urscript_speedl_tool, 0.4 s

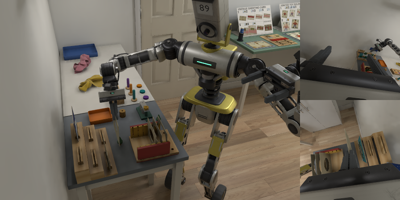R -153 675 881, 14 85 -51, -96 -1 -28, 1. L 342 420 696, -93 23 -29, -30 -1 95, 110. Base. Camera 919, 0 55 83, 100 0 0

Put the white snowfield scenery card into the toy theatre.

speedl(in_tool([-0.056, -0.230, 0.009, -0.02, 0.01, 0.03]), a=5) # right
rq_move(255) # right
speedl(in_tool([0.000, 0.000, 0.000, 0.00, 0.00, 0.00]), a=5) # left
rq_move(0) # left
set_base([0.000, 0.000, 0.000])
